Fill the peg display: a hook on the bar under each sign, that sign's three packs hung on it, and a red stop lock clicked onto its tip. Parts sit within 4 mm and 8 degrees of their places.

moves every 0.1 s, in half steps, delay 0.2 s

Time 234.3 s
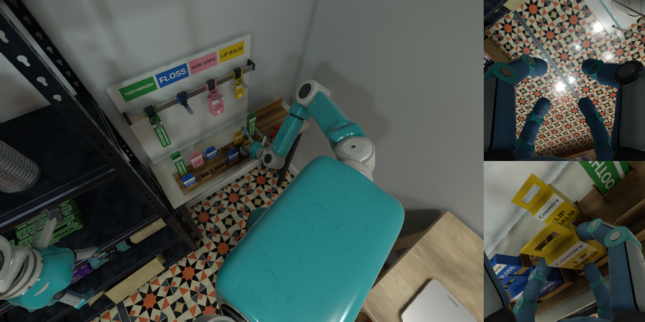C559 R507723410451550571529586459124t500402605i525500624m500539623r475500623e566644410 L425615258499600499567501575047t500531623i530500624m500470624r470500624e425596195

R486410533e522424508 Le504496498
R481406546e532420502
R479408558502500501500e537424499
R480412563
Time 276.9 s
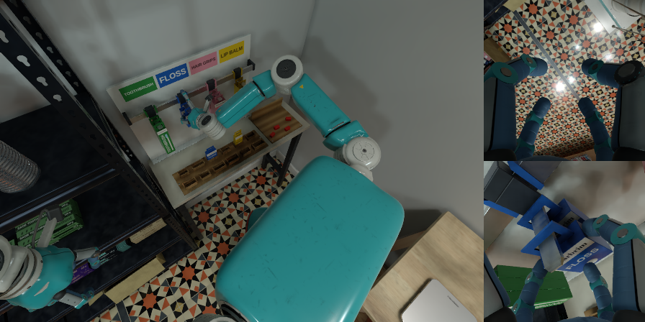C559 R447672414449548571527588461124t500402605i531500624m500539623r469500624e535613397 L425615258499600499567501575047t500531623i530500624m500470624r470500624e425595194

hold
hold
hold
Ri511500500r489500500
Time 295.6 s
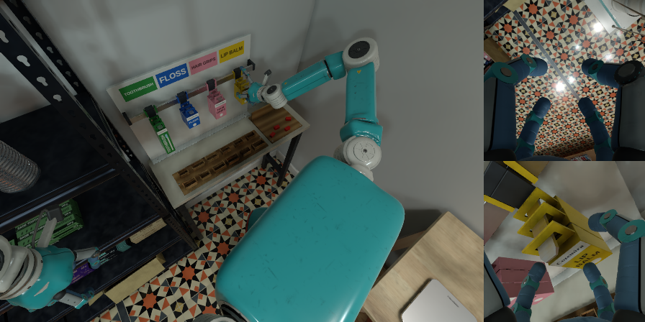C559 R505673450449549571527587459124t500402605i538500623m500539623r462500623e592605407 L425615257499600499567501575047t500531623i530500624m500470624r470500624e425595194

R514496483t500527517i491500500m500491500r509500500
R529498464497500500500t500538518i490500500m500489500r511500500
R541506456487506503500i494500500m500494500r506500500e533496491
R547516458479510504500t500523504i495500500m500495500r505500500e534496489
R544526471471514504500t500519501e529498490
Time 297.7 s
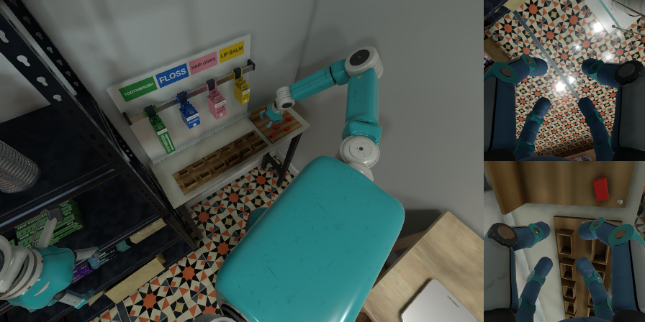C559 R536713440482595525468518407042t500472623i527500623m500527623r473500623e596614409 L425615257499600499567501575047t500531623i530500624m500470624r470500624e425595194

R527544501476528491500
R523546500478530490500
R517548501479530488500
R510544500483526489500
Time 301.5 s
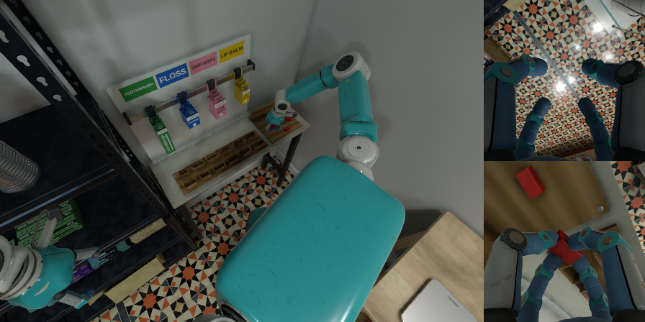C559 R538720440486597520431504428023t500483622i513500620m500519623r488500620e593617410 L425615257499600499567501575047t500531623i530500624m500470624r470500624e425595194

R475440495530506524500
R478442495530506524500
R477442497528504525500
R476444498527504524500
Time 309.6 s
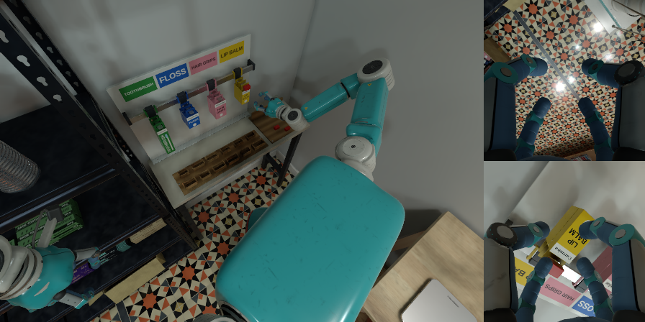C559 R524681440444532576419496442042t500472623i527500623m500527623r473500623e611620405 L425615257499600499567501575047t500531623i530500624m500470624r470500624e425595194

R535550508468502479500
R532552511471502479500
R531554512471502479500
R529556516469502478500e480492509
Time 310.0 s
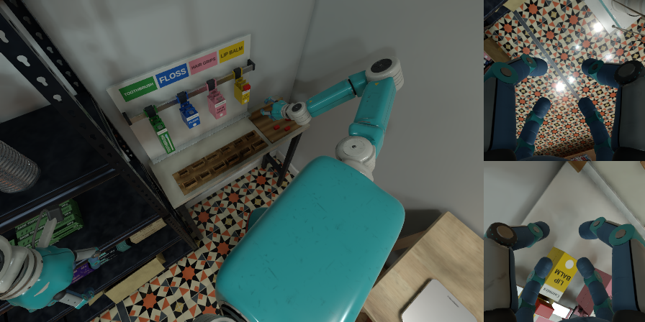C559 R533693441452557566417495444042t500472623i527500623m500527623r473500623e615617402 L425615257499600499567501575047t500531623i530500624m500470624r470500624e425595194

R528554520468502479500
R526552521468502479500
R528552523468502476500
R527548524468502476500
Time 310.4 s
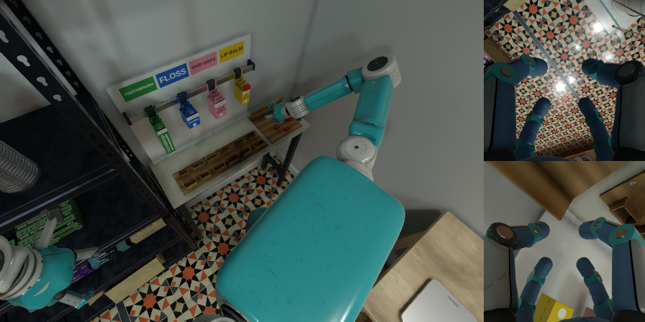C559 R540707445464580549416495447042t500472623i527500623m500527623r473500623e609616405 L425615257499600499567501575047t500531623i530500624m500470624r470500624e425595194

R527544524469502478500e452506518
R526544521469502478500e455520517
R525544517468502479500
R519544515468502479500
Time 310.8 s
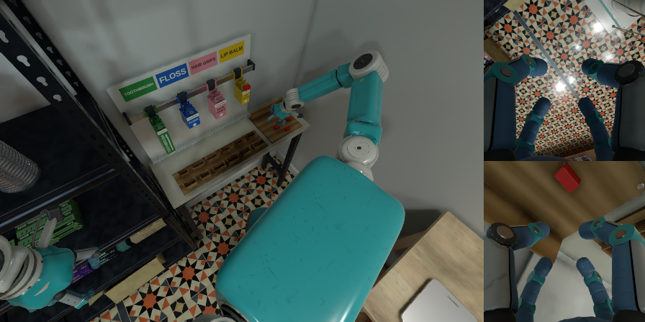C559 R546718450479593529414497449042t500472623i527500623m500527623r473500623e599617409 L425615257499600499567501575047t500531623i530500624m500470624r470500624e425595194

R513542513469500478500
R508536506474500481500
R503528503480502486500
R503516500488502493500
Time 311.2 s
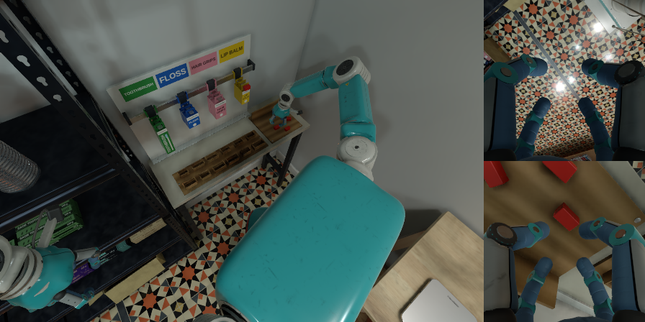C559 R549727453493599510413499450042t500472623i527500623m500527623r473500623e591625411 L425615257499600499567501575047t500531623i530500624m500470624r470500624e425595194

hold
hold
R498496499
hold
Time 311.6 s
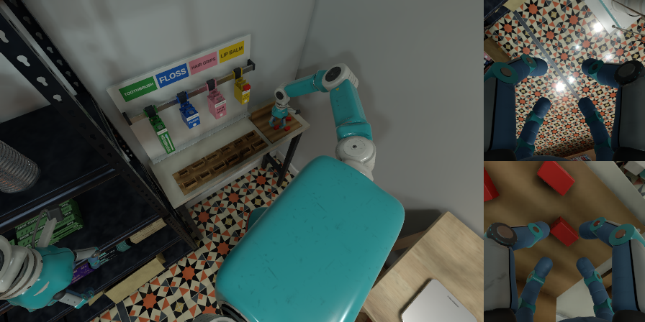C559 R550731453500600500413500451042t500472623i527500623m500527623r473500623e586630412 L425615257499600499567501575047t500531623i530500624m500470624r470500624e425595194

hold
R503512500
R503528500500502500500
R501532498
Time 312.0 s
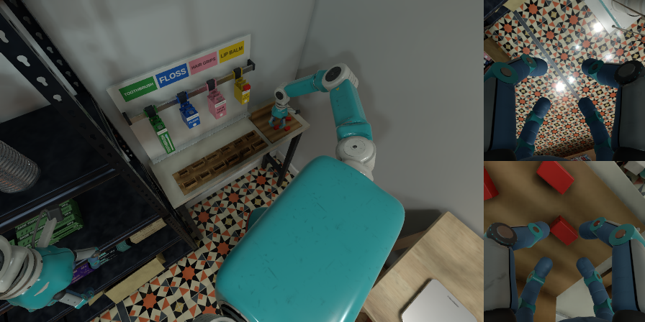C559 R550731453500600500413500451042t500472623i527500623m500527623r473500623e586630412 L425615258499600499567501575047t500531623i530500624m500470624r470500624e425595194

R501526498500502500500
R501514498
hold
hold
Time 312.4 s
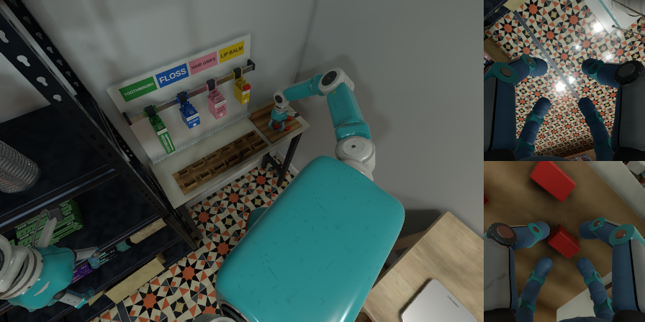C559 R550738453500600500412500452042t500472623i527500623m500527623r473500623e584636412 L425615258499600499567501575047t500531623i530500624m500470624r470500624e425595194

hold
hold
R502496501
hold
R500496500
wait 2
Rt500508500i492500500m500493500r508500500
Rt500512500i489500500m500489500r511500500
Rt500512500i488500500m500489500r512500500
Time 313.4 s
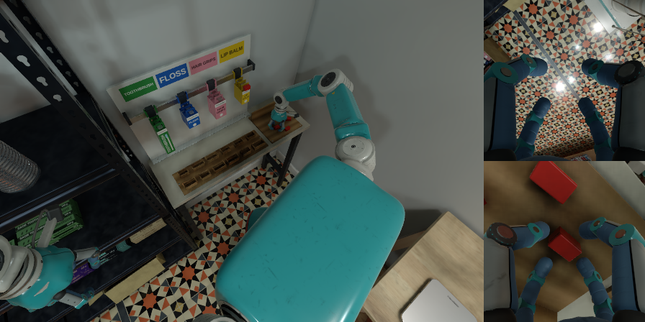C559 R550738454500600500412500452042t500472623i527500623m500527623r473500623e584636412 L425615257499600499567501575047t500531623i530500624m500470624r470500624e425595194

Rt500511500i488500500m500489500r511500500
Rt500507496i490500495m500489495r510500495
Rt500522485i472500479m500468477r527500479
Rt500531474i463500463m500457460r535500465
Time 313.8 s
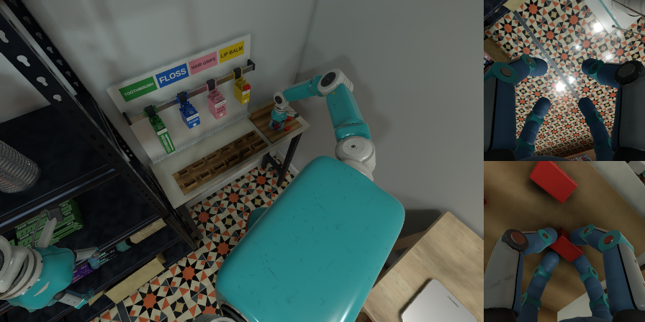C559 R550738454500600500412500452026t500482625i516500624m500521624r484500623e584636412 L425615257499600499567501575047t500531623i530500624m500470624r470500624e425595194

Rt500527481i469500474m500463470r528500477
Rt500527480i468500473m500462469
Ri468500472m500461468r528500477
Rt500528479i467500471m500461466r529500476
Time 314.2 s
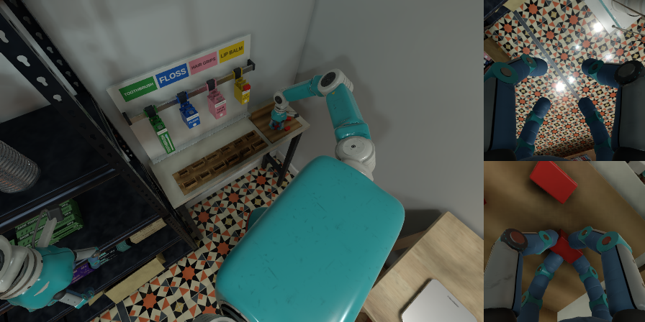C559 R550738454500600500412500452023t500483622i514500621m500519623r489500619e584636412 L425615258499600499567501575047t500531623i530500624m500470624r470500624e425595194

Rt500529479i466500470m500460465r529500475
Rt500529478i466500469m500459464r530500474
R501488498t500530477i465500467m500459462r531500473
R503470500t500531476i464500466m500458461r531500472
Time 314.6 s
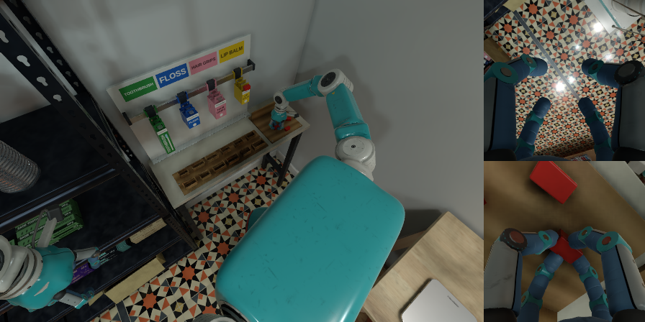C559 R550738454500600500412500452023t500483622i514500621m500519622r489500619e584636412 L425615258499600499567501575047t500531623i530500624m500470624r470500624e425595194

R494454495506500502500t500531475i464500465m500458459r532500471e512456502
R479448485515500510500t500532474i463500464m500457458
R466444478523498516500i463500463m500457457r533500470
R460442473528498520500t500532473i462500462m500456456r534500469
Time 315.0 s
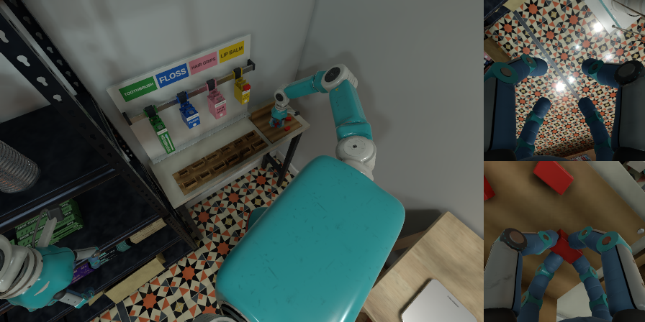C559 R549732453498600503412500452023t500483622i514500621m500519622r489500619e586631412 L425615258499600499567501575047t500531623i530500624m500470624r470500624e425595194

R454442471529498521500t500533472i462500461m500456454r534500468e529454490
R453444469529498521500i461500460m500456453r535500467e530464488
R453444469530498520500t500534471i461500458m500455451r535500466e529476490
R451442471532498521500
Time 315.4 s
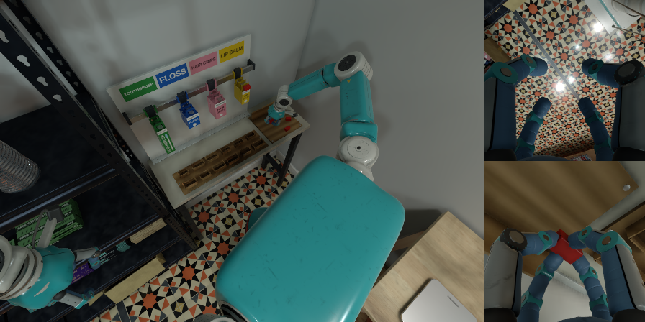C559 R539720447483596523413497450023t500483622i514500621m500519622r489500619e592618410 L425615257499600499567501575047t500531623i530500624m500470624r470500624e425595194

R450442472531498522500t500534470
R449442471531500522500
R447442470532500521500
R447442470532498521500
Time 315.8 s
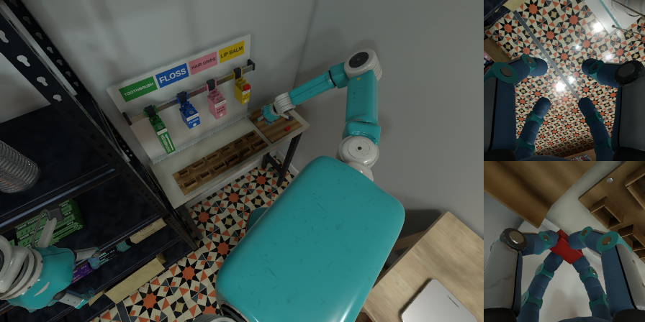C559 R528707441469585543415495448023t500483622i513500621m500519622r489500619e598615408 L425615257499600499567501575047t500531623i530500624m500470624r470500624e425595194

R446442469531498522500
R444442467531498522500i461501458m500455450r535501467
R442442466530498520500
R441442468530498520500e453512511
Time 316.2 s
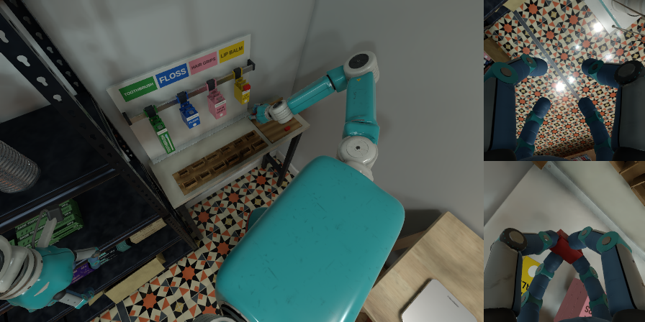C559 R514693434455564562416495446023t500483622i513500621m500519622r489500619e596618409 L425615257499600499567501575047t500531623i530500624m500470624r470500624e425595194

R442446466530498520500e446516510
R442446466532498521500i461501459r535501468e443516510
R446448469532498521500
R447450470530500520500
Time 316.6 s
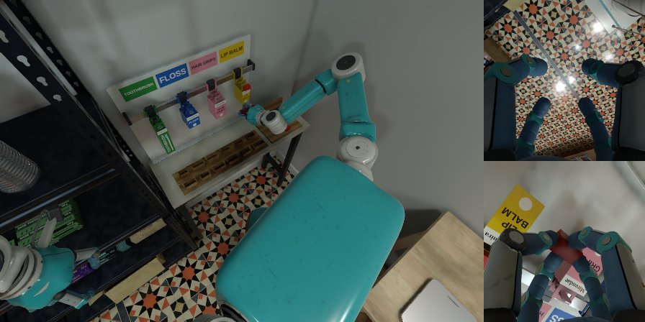C559 R502683428448544573418495444023t500483622i513500621m500519622r489500619e589620411 L425615257499600499567501575047t500531623i530500624m500470624r470500624e425595194

R450456470530500520500
R451456471530500520500i461501459r535501469
R459462477529500518500i461501459r535501469
R468470482524500515500i461501459m500456449r535501469
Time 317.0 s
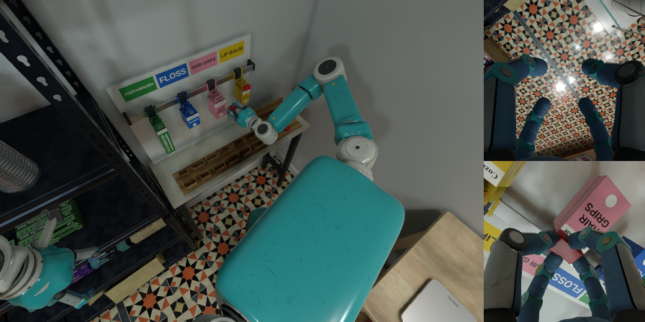C559 R491672422442518580419496442023t500483622i513500621m500519622r489500620e575625412 L425615257499600499567501575047t500531623i530500624m500470624r470500624e425595194

R480480486518498509500i461501459r535501468
Ri461501459r535501468
R498496499502500501500i461501459r534501468
Ri461501459r534501469
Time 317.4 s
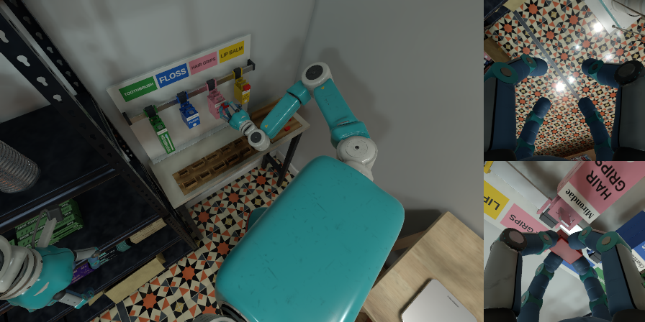C559 R484666418441500581419498441023t500483622i513500621m500519622r489500620e566629411 L425615257499600499567501575047t500531623i530500624m500470624r470500624e425595194

R501498498i461501459r534501469
R501500506i461501459r534502469e498496499
R495504519i461501459r534502469e500496500
R491504526i461501459m500456449r534502469e498500499
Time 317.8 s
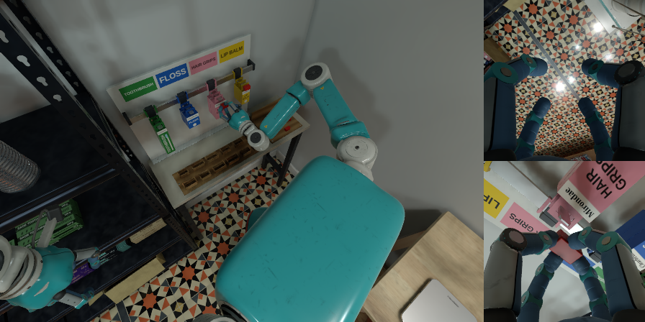C559 R484666418441500581419498441023t500483622i513500621m500519622r489500620e566629411 L425615257499600499567501575047t500531623i530500624m500470624r470500624e425595194

R491504526500502500500i461501460r534502470
R490502522i461501460r534502470
R489500517t500534469i461501459r534502470
R490496515i461501459r534502470
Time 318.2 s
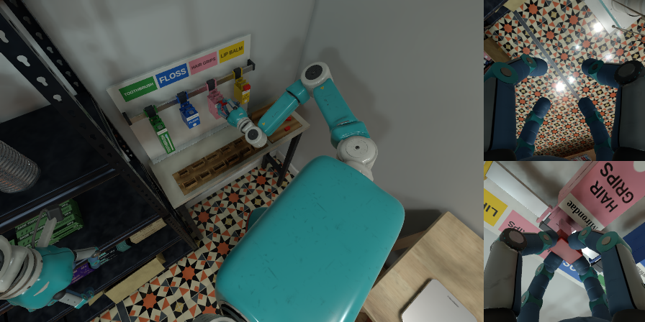C559 R482668424442500582418498442023t500483622i513500621m500519622r489500620e565629411 L425615258499600499567501575047t500531623i530500624m500470624r470500624e425595194

R490496515i461501459m500456448r534502470
R489496517i461502459r534502470
R489496517i461502460r534502471
R488496521t500534470i461502461r534502471
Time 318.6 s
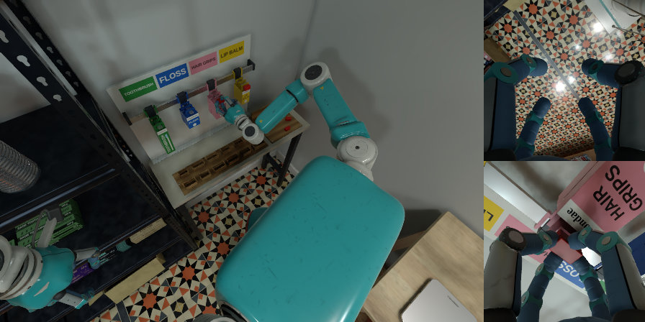C559 R479668428442500581419498442022t500483621i513500621m500519622r489500620e565629411 L425615257499600499567501575047t500531623i530500624m500470624r470500624e425595194

R483496527i461502460r534502471
Rt500534472i461500457m500456456r537500459
R487494523
R492494516
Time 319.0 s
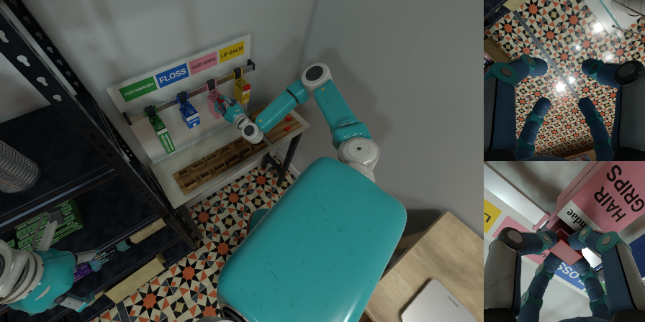C559 R479668428442500581419498442022t500483621i513500620m500519621r489500620e565629411 L426614256499600500567501575047t500531623i530500624m500470624r470500624e425595194

R498496506
R503496500e498492499
R504496498e500496500
R504496495e500498500
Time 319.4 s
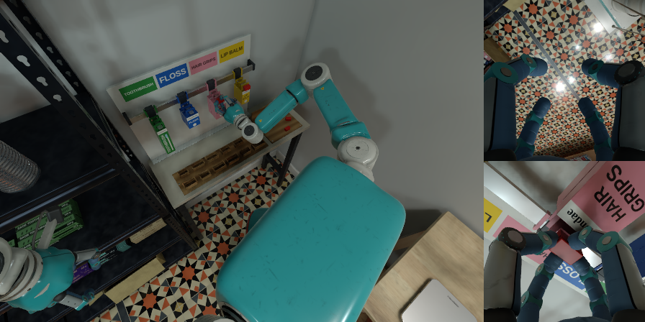C559 R479668428442500581419498442023t500483621i513500620m500519621r489500619e565629411 L425615257499600499567501575047t500531623i530500624m500470624r470500624e425595194

hold
hold
hold
R503498497t500519488i475500482m500471482r523500483
Rt500501500i499500500m500499500r501500500
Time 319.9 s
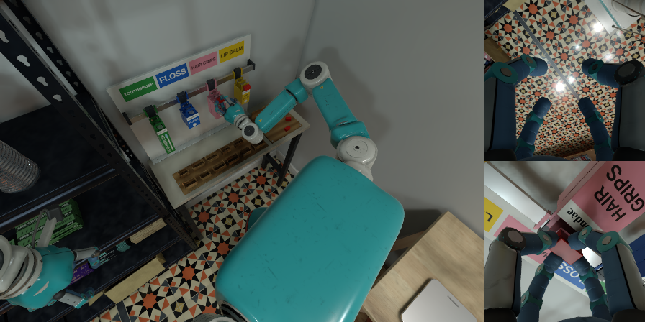C559 R479668428442500582418498442023t500483621i513500620m500519621r489500619e565628411 L425615258499600499567501575047t500531623i530500624m500470624r470500624e425595194

Rt500499500i501500500m500501500r499500500
Rt500498500i502500500m500502500r498500500
Rt500497499i502500499m500502499r498500499
Rt500494500i508500500m500505500r491500501
Rt500493501i510500501m500506500r487500502
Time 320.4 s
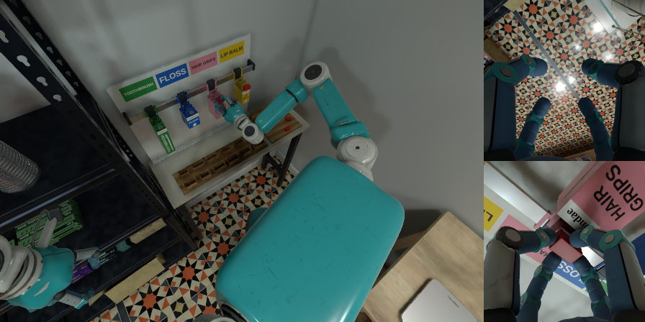C559 R480668427442500581419498442029t500480621i516500621m500522622r486500620e565629411 L425615258499600499567501575047t500531623i530500624m500470624r470500624e425595194

Ri509500502m500504501r488500503
Rt500497501r493500502
Ri503500501
hold
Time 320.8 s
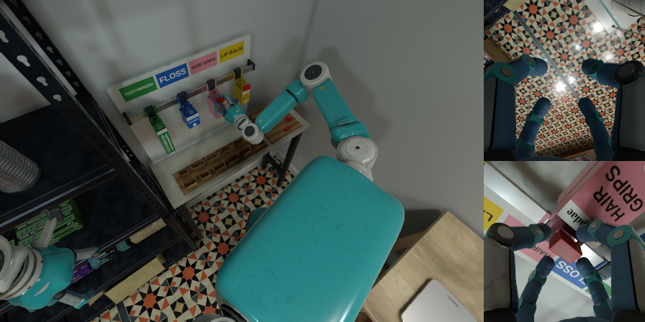C559 R480668427442500582418498442041t500473622i526500622m500527623r474500622e565629411 L425615257499600499567501575047t500531623i530500624m500470624r470500624e425595194

hold
R513496484r499500500
R524498470
R536508475494500495500
R548518488488500490500
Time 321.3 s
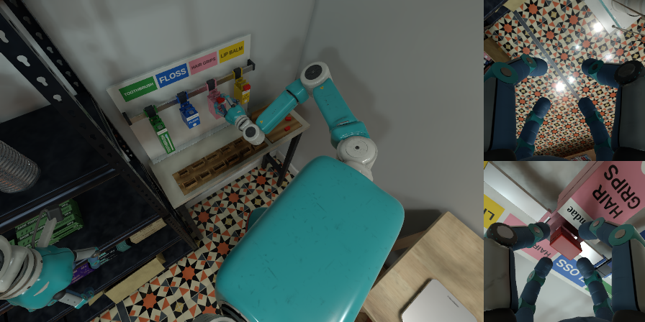C559 R481668425442500582419498442042t500473623i527500623m500528623r473500623e565629411 L425615258499600499567501575047t500531623i530500624m500470624r470500624e425595194

R564530500481500485500
R578542509475500480500e570478503
R582546513472500477500e574472498
R581548514470500476500
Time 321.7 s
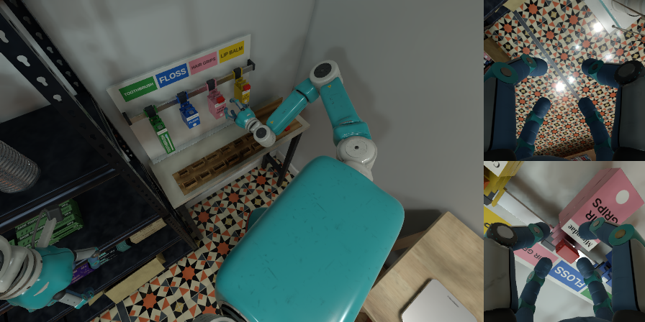C559 R495675424443517580418499442042t500473623i527500623m500528623r473500623e577626412 L425615258499600499567501575047t500531623i530500624m500470624r470500624e425595194

R578548515470500476500
R576548518469500478500
R573548521469498478500
R571548524470498476500
